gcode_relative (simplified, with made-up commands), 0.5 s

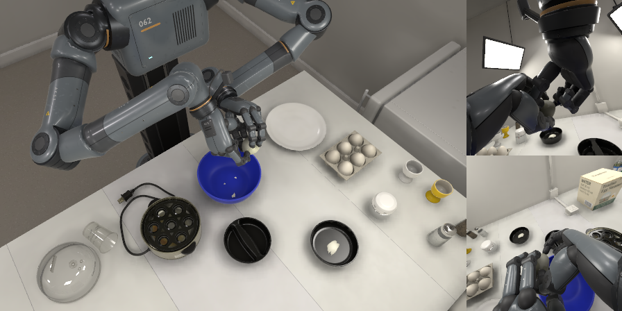R 522 -38 204, 24 65 -72, 74 -60 -30, 20, tips 17 20 108, 26 71 109, 6 44 67, -13 41 60. L 520 -30 206, 81 -30 -51, -58 -28 -77, 35, tips 16 -20 123, 26 -70 124, 6 -72 124, -14 -42 57. Camera 885 -366 898, -43 34 -83, 61 79 1

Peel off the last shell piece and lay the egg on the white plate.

T1 G91 G1 X0.8 Y-2.6 Z0.7 A0.0 B0.0 C0.0 S15.9
T2 G91 G1 X0.0 Y0.0 Z0.0 A0.0 B0.0 C0.0 S20.2
